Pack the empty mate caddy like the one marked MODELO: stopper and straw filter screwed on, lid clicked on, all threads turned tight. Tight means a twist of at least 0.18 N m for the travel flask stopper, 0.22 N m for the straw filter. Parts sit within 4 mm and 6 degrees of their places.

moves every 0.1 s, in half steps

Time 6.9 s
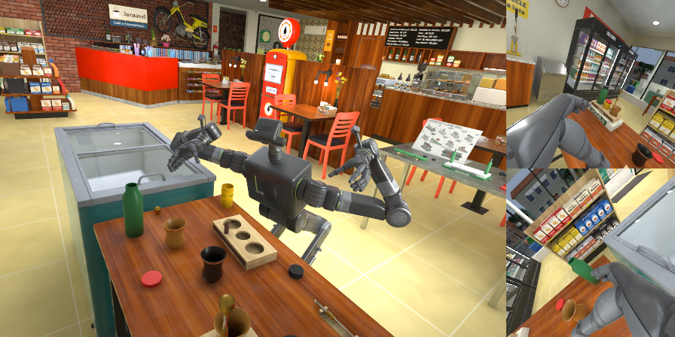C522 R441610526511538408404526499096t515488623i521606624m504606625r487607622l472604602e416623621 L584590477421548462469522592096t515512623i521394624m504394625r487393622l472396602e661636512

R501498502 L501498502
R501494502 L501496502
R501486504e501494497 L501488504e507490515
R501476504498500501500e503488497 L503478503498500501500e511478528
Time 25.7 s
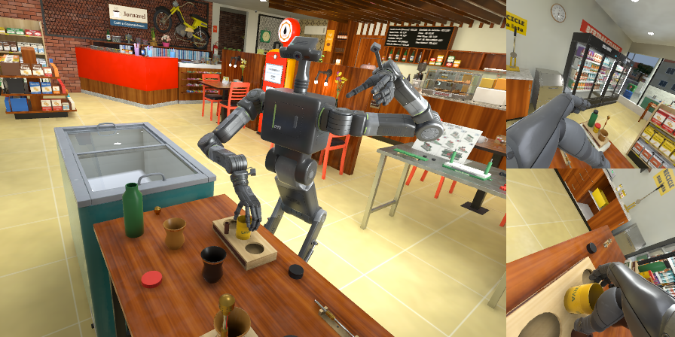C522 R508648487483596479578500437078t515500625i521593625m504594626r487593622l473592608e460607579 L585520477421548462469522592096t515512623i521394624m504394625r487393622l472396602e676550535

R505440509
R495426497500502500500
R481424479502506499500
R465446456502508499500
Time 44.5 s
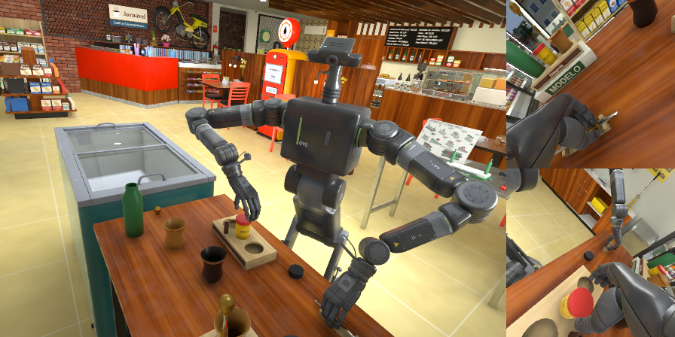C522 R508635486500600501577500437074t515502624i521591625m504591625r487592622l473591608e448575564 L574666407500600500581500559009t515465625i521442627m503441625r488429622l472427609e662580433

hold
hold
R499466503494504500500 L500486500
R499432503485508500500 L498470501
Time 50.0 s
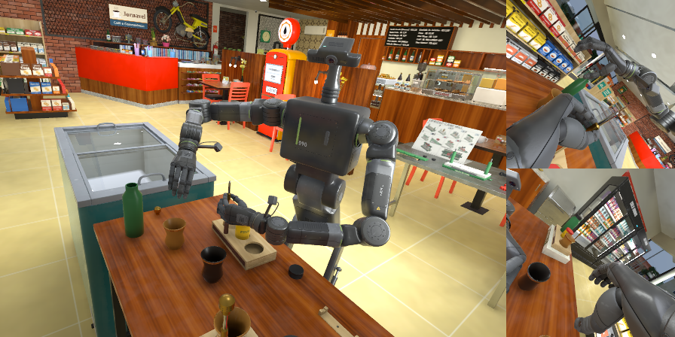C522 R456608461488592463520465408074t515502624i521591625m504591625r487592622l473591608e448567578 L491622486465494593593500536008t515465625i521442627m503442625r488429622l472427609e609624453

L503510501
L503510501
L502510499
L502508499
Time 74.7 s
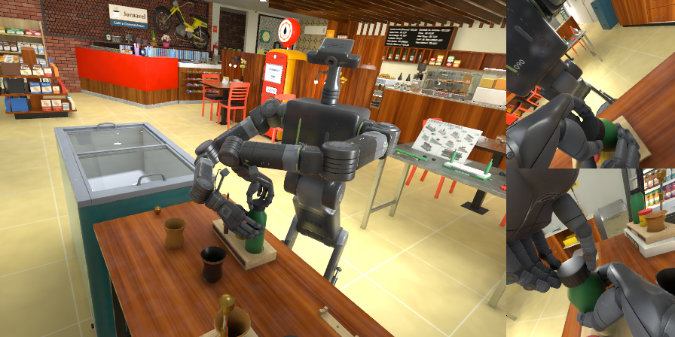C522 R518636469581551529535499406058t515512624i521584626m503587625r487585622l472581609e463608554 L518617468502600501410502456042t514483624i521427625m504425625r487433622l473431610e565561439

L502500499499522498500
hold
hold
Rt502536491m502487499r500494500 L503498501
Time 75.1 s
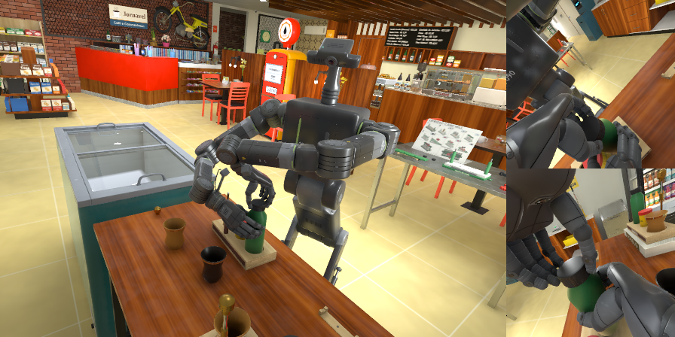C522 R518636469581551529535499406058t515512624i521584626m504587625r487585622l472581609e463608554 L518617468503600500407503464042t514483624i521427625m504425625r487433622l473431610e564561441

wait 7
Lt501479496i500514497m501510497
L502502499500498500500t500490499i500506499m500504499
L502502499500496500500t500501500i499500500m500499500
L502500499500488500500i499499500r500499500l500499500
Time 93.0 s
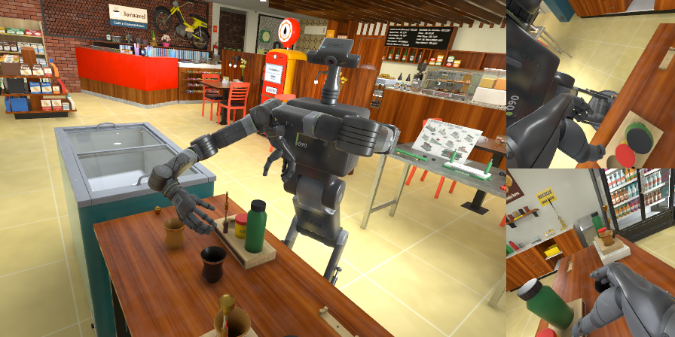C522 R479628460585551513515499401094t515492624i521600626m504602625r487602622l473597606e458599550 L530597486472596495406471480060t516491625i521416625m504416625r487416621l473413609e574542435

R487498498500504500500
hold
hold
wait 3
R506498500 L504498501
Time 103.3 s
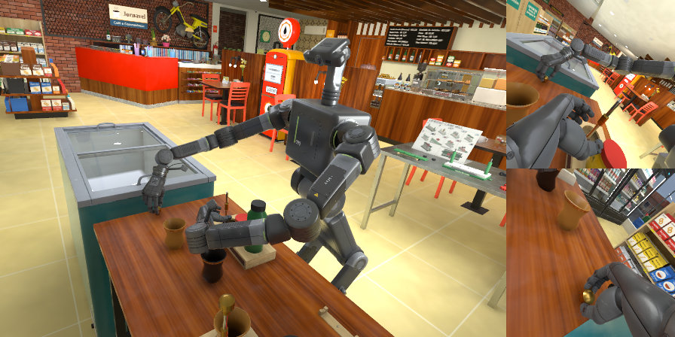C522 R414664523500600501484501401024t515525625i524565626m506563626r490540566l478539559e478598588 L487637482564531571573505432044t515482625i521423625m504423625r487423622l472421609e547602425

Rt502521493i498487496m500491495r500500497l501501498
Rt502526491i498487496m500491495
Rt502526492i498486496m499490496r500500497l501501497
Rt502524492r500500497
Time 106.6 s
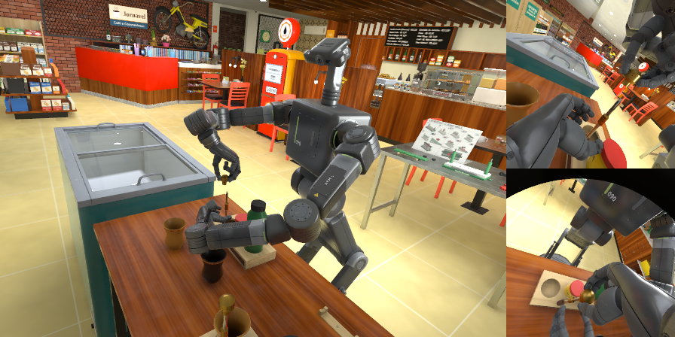C522 R488604488499600496596502527021t515527624i524563626m506563625r489543556l478542551e471567554 L487637481564531571573505432044t515482625i521423625m504423625r487423622l472421609e546602426

R524510490508482498500t503523492i498486495e509470468
R508516499501494497500t503524492e503490489
R501506504t503523492m499491496
hold
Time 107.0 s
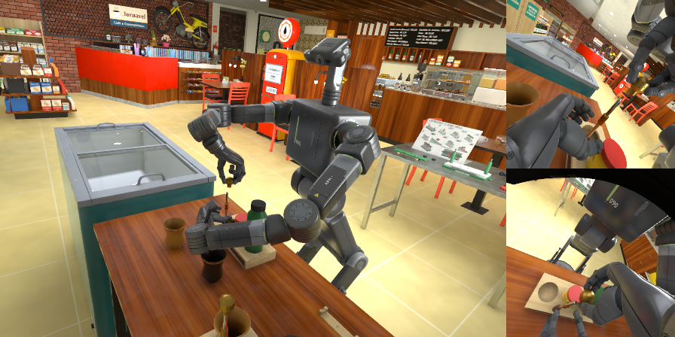C522 R491606487501600500594499535020t515528624i525563626m507563625r489543556l478542551e472563550 L487638481564531571573505432044t515482625i521423625m504423625r487423622l472421609e546602426

hold
hold
hold
hold
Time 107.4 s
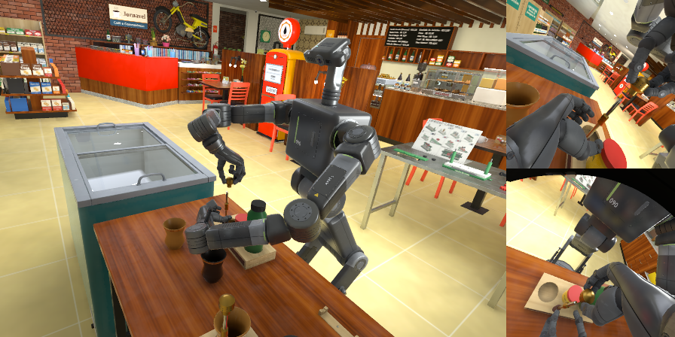C522 R491606487501600500594499535020t515528624i525563626m506563625r489543556l478542551e472563550 L487637481563531571573505432044t515482625i521423625m504423625r487423622l472421609e546602426

R501500504
hold
R501500504
hold
hold
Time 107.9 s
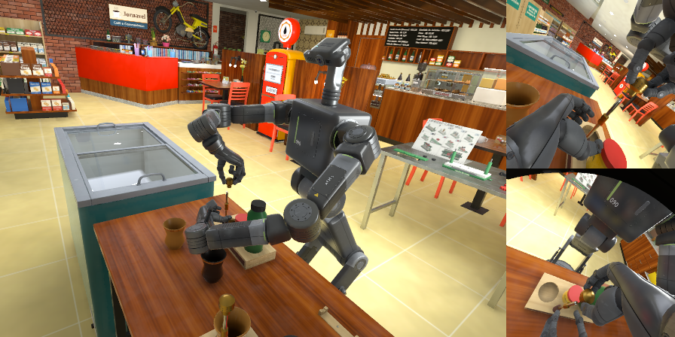C522 R491606487501600500594499535020t515528624i525563626m506563625r489543556l478542551e472564550 L487637481563531571573505432044t515482625i521423625m504423625r487423622l472421609e546602426

L514498517
L527498533
L535498545
L539496551
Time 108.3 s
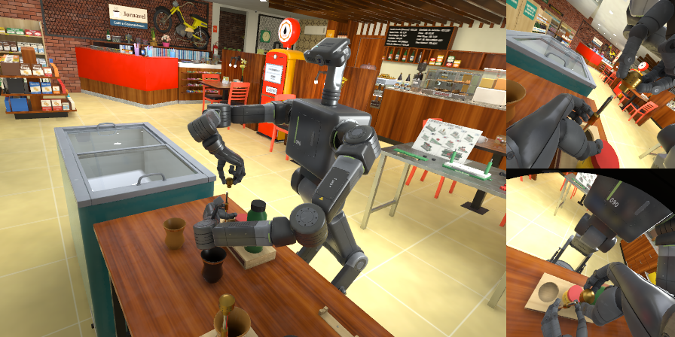C522 R491606487501600500594499535020t515528624i525563626m506563625r489543556l478542551e472564550 L493637488564531571573505432044t515482625i521423625m504423625r487423622l472421609e551604423

L539498549
L535498545
L529498537e515504493
L522498529e510500493
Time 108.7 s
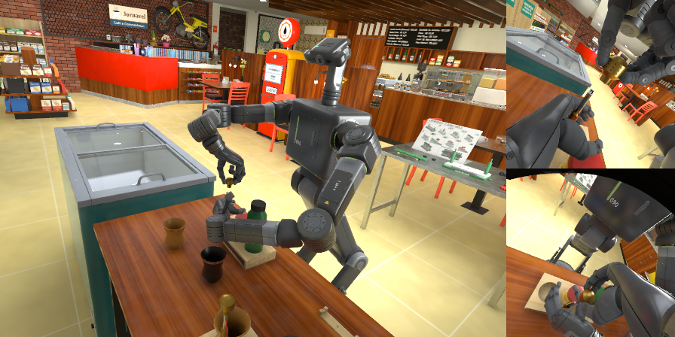C522 R491606487501600500594499535020t515528624i525563626m506563625r489543556l478542551e472564550 L500637497564531571573505432044t515482625i521423625m504423625r487423622l472421609e556606421

L517498522
L514498519
L507498510
hold
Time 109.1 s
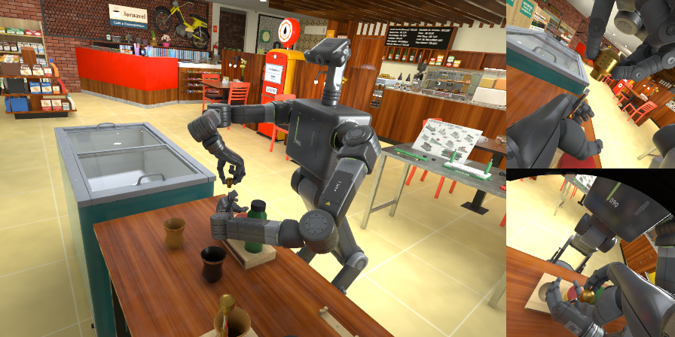C522 R491606487501600500594499535020t515528624i525563626m506563625r489543556l478542551e472564550 L502637500563531571573505432044t515482625i521423625m504423625r487423622l472421609e558606420

hold
hold
hold
L501498504
L500498506
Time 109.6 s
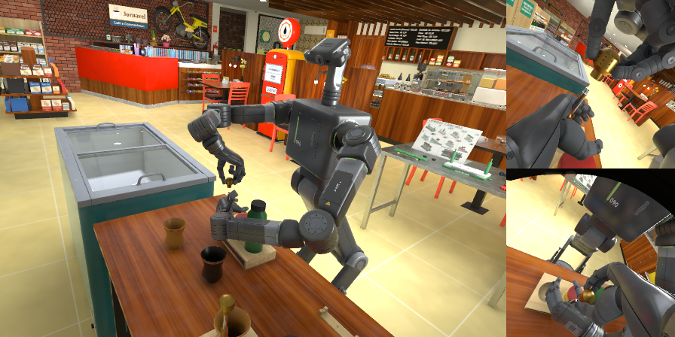C522 R491606487501600500594499535020t515528624i525563626m506563625r489543556l478542551e472564550 L502637500563531571573505432044t515482625i521423625m504423625r487423622l472421609e558606421

hold
hold
hold
Lt504498500i500496500m500499500
Lt528486498i501481499m500487503r500495501l500499500
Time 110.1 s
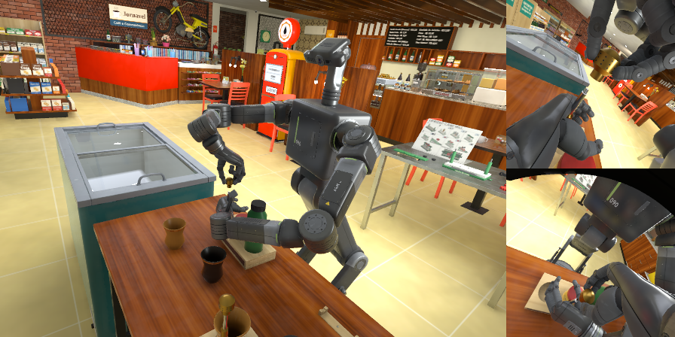C522 R491606487501600500594499535020t515528624i525563626m506563625r489543556l478542551e472564550 L502637500563531571573505432044t516482625i521422625m504423625r487423622l472421609e557607421

Lt549463486i503460492m500461500r499480501l497492499
Ri497485495 Lt547444469i505444476m500440488r497460495l493478494
Lt519436457i504456474m501443476r496446481l490467484
Lt493449463i502478482m501465478r497456477l492469480
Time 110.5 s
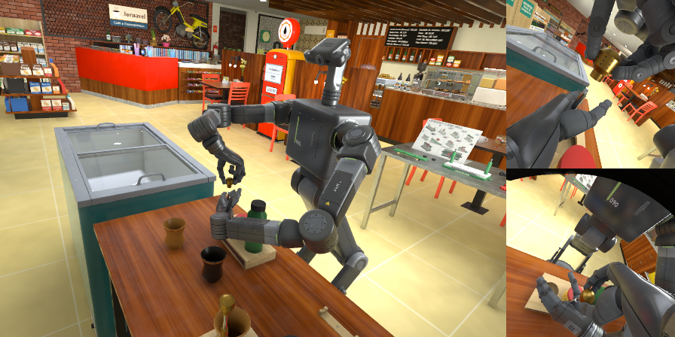C522 R491606487501600500594499535020t515528624i524563626m506562625r489543556l478542551e472564550 L502637500563531571573505432048t572426596i526365606m504362616r484381617l465399603e557607421

Lt485470478i501492492l496482486
Lt494490491i500504503m500498497
Lt492499503i498541520m500521514r500508507l499500500
Lt486509514i496586506m500576519r503555522l501518512
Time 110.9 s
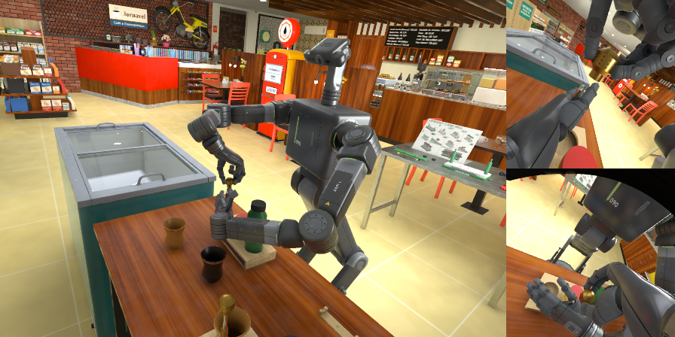C522 R491606487501600500594499535020t515528624i524563626m506562625r489543556l478542551e472564550 L501638500563532571573507432028t569406578i526372609m504355609r483359602l461381589e557607421

Lt478520521i495588463m501604482r506597496l510562510
L503498501t472525518i496552446m501580444r506588453l516578477
Lt479519510m501533447r503545442l513555454
Lt490509503m500504476l508517460
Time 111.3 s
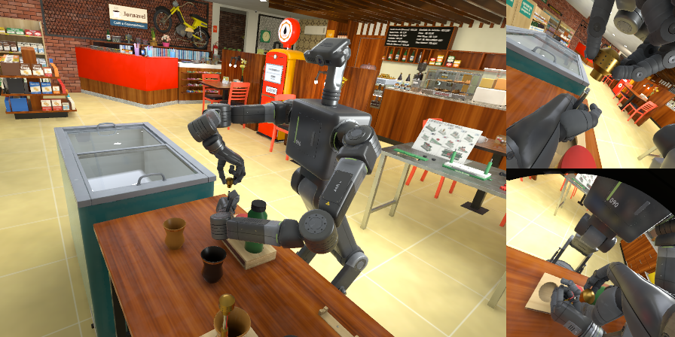C522 R491606487501600500594499535020t515528624i524563626m506562625r489543556l478542551e472564550 L502637500563531571573505432000t538430601i521458567m505460572r489463572l476463573e557607421

Lt497503500i500500496m500500493l503501485
Lt499502500m500499495r500499494l500500497
Ll500499496
L501502502495500504500t499502501l500498495
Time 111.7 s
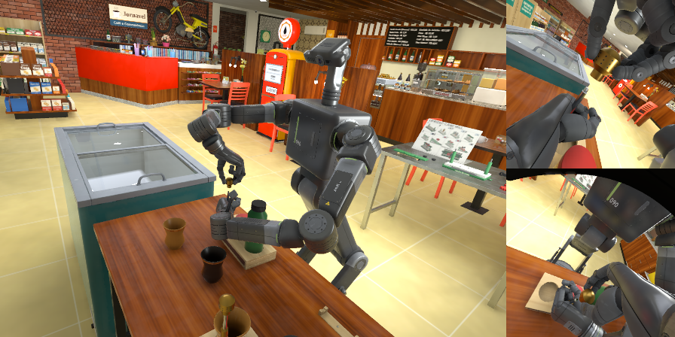C522 R491606487501600500594499535020t515528624i524563626m506562625r489543556l478542551e472564550 L502638500563530571573505432000t535434601i521458563m505459564r490462559l478463557e557607421

Rt504524493 L501506502490500509500l501499496
L500506500488500510500t499500500l501499497
L500506500488500510500
L497506499490500509500
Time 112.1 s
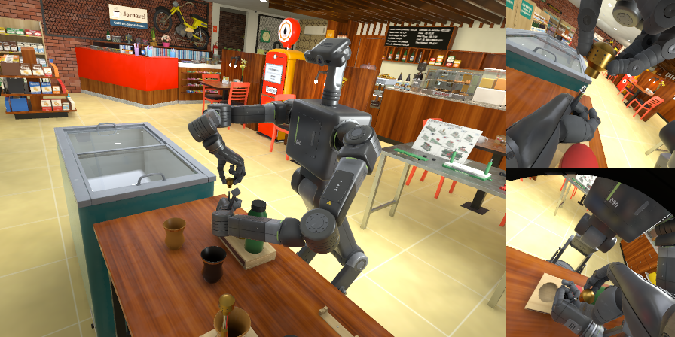C522 R491606487501600500594499535020t516528624i524563626m506562625r489543556l478542551e472564550 L502639500561539569573504432000t535435602i521458563m505459564r490462558l479462554e558605419

Rt503522492m500492497 L497506499490500509500
Rt503522493i497485495
Rm500493497
Rt502522493 Ll499500498
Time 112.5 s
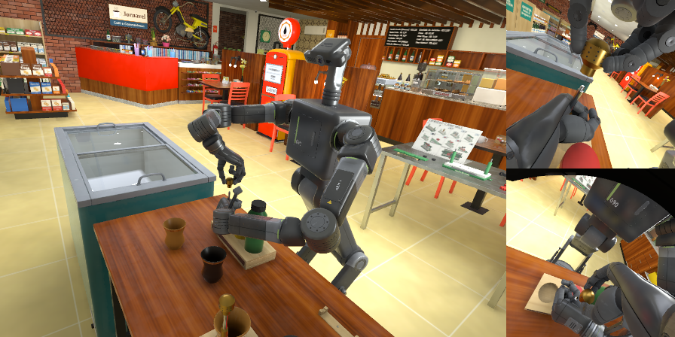C522 R491606487501600500594499535021t516528624i524564626m506562625r489543556l478542551e472564550 L502640500560543567573504432000t535435602i521458563m505459564r490462559l479462554e558605419

Ri498485495
Ll499500499
L497508499494500506500
L497512499490500509500
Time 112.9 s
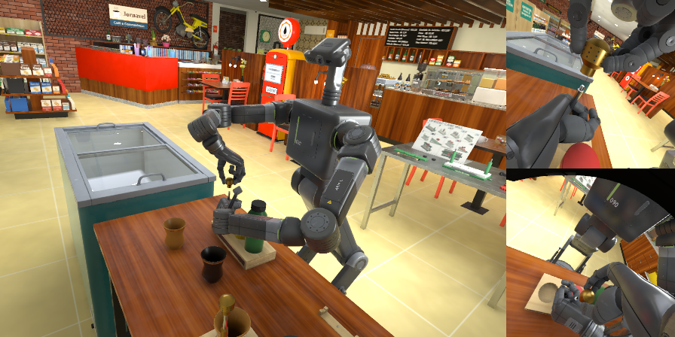C522 R491606487501600500594499535021t516528624i524563626m506563625r489543556l478542551e472564550 L502640500560543567573504432000t535435602i521458563m505459564r490462559l479462555e558605419

L497516499490500509500
L497518499490502509500
L497520499490502509500
L497522499490500509500
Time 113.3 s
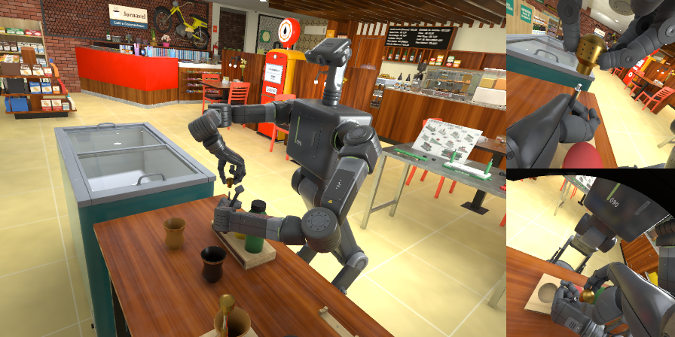C522 R491606487501600500594499535021t516528624i524563626m506563625r489543556l478542551e472564550 L501641500558549565573504432000t535435602i521458563m505459564r491462560l480463557e558604418

hold
Ll497499495
Lm500501500l497498495
hold
Ll497498494
L499520498
L499520498494502506500
L499520498492502507500r499499498
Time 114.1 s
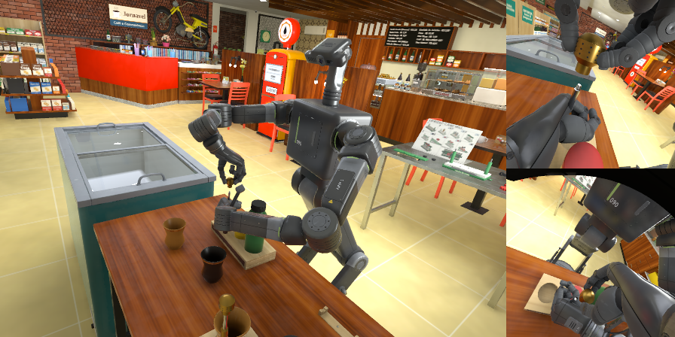C522 R491606487501600500594499535021t516528624i524563626m506563625r489543556l478542551e472564550 L501642500557550565574504433000t535435602i521458563m505460564r491463560l480463557e558604418

hold
Ll497498494
L499522498r499500498
Lr499500497l496498494
hold
Ll496497493
Rt501521493m500493498 Ll495497493
Lr500499498
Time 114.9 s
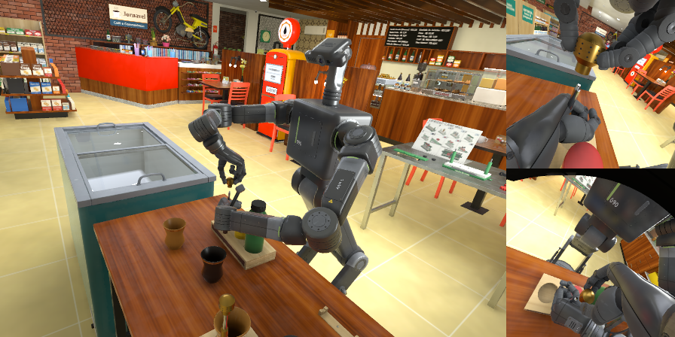C522 R491606487501600500594499535021t516528624i524563626m506563625r489543556l478542551e472564550 L501642500557550565574504433000t535435602i521458563m505460564r490463559l478462556e558604418

R499504504501500502500
R501512508500500506500e497492509 L499522496492504509500
R501518510498500507500e495486510
R499516509497500505500e495490512 Lr499499499
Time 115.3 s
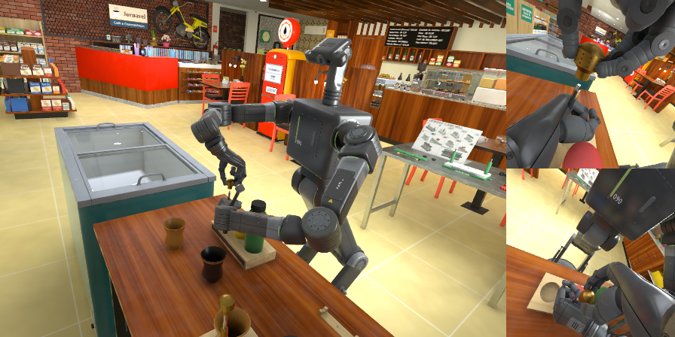C522 R492608488497600500594503535021t515528624i524563626m506563626r489543556l478542551e472562551 L502642500558550565573503432000t535435602i521458563m505460564r491462558l478462556e558603418

R497514505e497494505
R497512503 Ll497497493
R498510501500500500500
R498508501
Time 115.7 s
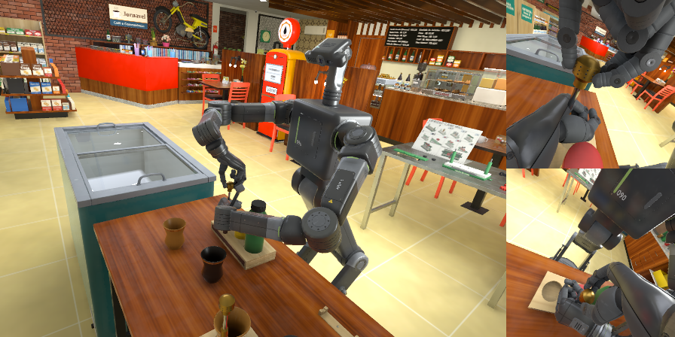C522 R492611489496600499594504535021t515528624i524563626m506563626r489543556l478542551e471562552 L502642500558550565573503432000t535435602i521458563m505460564r490462559l478462556e558604418

Rt503520494i497486495m500493497
Ll497497494
hold
Rt503521493
hold
Rt503522493
R496502501
R494502500
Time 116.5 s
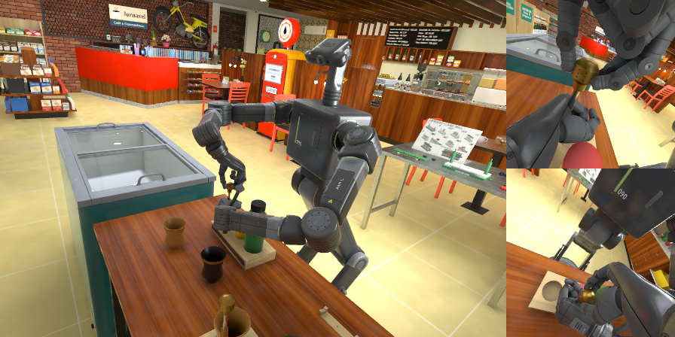C522 R492612489496600499594504535021t515528624i523563626m507563625r489543556l478542551e471562552 L501642500558550565573503432000t535435602i521458563m505460564r490462559l478461556e558603418

Rt504524492i498484495m500491497
Rt504527490i497482494m499489496
Rt504530488i497480493m499487495
Rt505531488i497480492 L499522498
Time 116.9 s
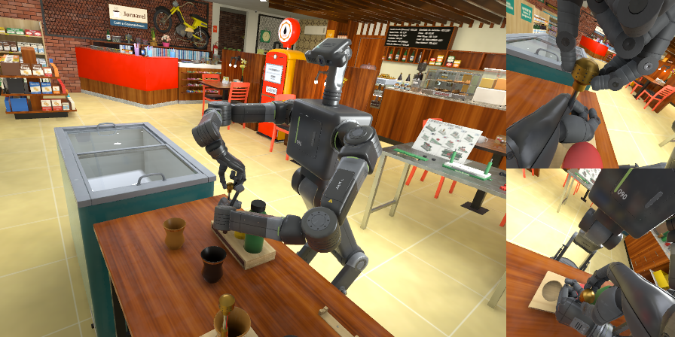C522 R491612488496600499593504535020t515528624i523564626m506563625r489543556l478542551e471563552 L501642500558550565573503432000t535435602i521458563m505460564r490462559l478461556e557603418

R496502501500522500500t504530488 Ll497498494
R494502502497564499500t504529489m500488495
R494502502497596497500i496481493e479510586 Lr500500499
R492502502497610497500t504528489
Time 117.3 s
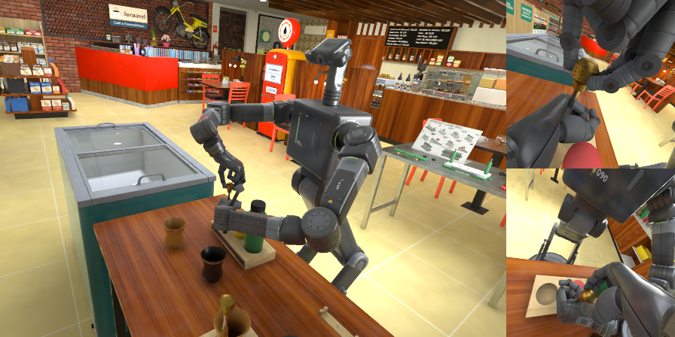C522 R491612488497600500600503496020t515528624i524563626m507563625r489543556l478542551e469564562 L501642500558550564573503432000t535435602i521458563m505460564r490462559l478462556e557603418

R492502502497612497500t504528490i497482493m499489496e487500603
R494504502494614495500t504527490e492490601
R494502502494606495500
R494502502495596497500e501460569
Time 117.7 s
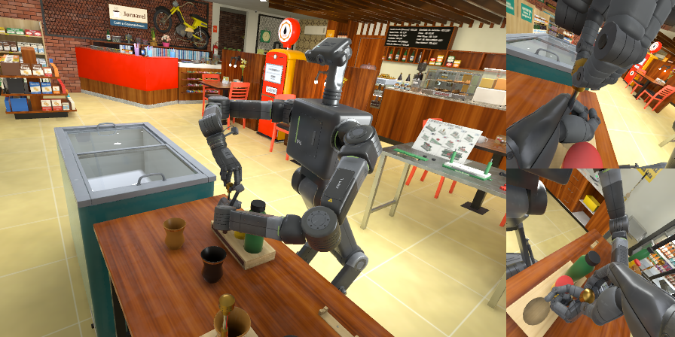C522 R491612488499600499567500426020t515528624i524564626m506563625r489543556l478542551e467562582 L501642500558550565573503432000t535435602i521458563m505460564r491462559l478462556e557603418

R494504502497588497500
R495504504497580497500e505446530 Ll497498493
R495504504497574497500 Lr499499499
R495504504497572499500
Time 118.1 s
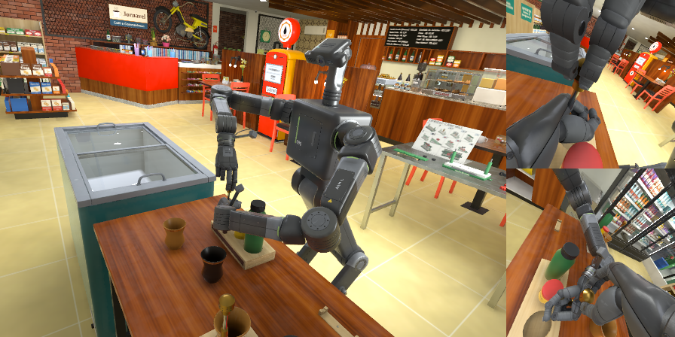C522 R491612489499600497520497402020t516528624i524564626m506563625r489543556l478542551e468551589 L501642500558550565573503432000t535435602i521458563m505460564r491462559l478462555e557604418

R497504503499574498500
R497504503499580496500
R497504503497586497500
R497504503497596497500 Ll497499494
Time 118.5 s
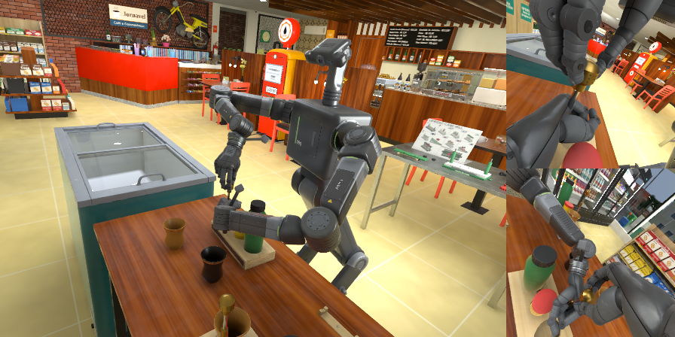C522 R491612489500600495458496409020t516528624i524564626m506563625r489543556l478542551e467553585 L501642500558550564573503432000t535435602i521458563m505460564r490462559l478462555e557604418

R499504503497606497500e499512410
R499504503497612499500
R499504503497612499500e516514379
R499502503499612496500e522486384
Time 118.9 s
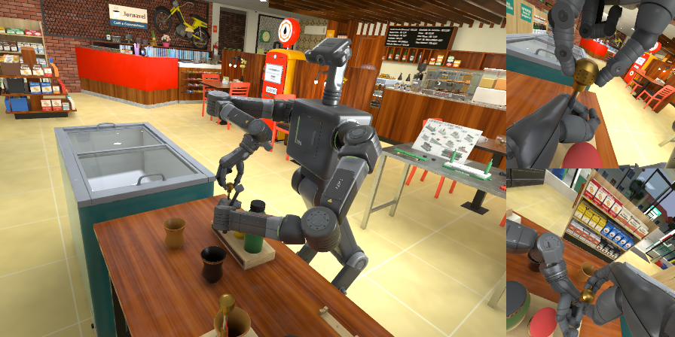C522 R491612489498600493406496466020t516528624i524563626m506562625r489543556l478542551e468556564 L501642500558550565573503432000t535435602i521458563m505460564r490462559l478462555e557603418

R501502502499612496500e536444388 Lr499500500
R498504501499612498500e544422400
R501502502497606499500e549424417
R499502503497570499500e533454452 Lr501499499
